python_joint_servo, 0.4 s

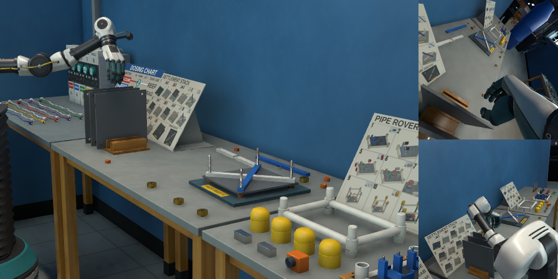R joints 91 -1 35 -34 -103 51, 685 -316 286, -8 0 -100, 42 -91 -4, 20, tips 15 29 124, 21 64 125, 4 64 125, -13 65 122, -27 67 110. Torso joints 240. Base. Camera 750 -2844 615, 12 97 -22, 99 -12 0
arm.servo_j([1.590, -0.011, 0.613, -0.598, -1.806, 0.898])
arm.gripper.move(0.020)
arm.move_thumb(0.015, 0.029, 0.124)
arm.move_index(0.021, 0.064, 0.125)
arm.move_middle(0.004, 0.064, 0.125)
arm.move_ring(-0.013, 0.065, 0.122)
arm.move_little(-0.027, 0.067, 0.110)
torso.move(0.240)
base.move(0.000, 0.000, 0.000)

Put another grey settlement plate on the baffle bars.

arm.servo_j([1.521, -0.073, 0.674, -0.615, -1.746, 0.984])
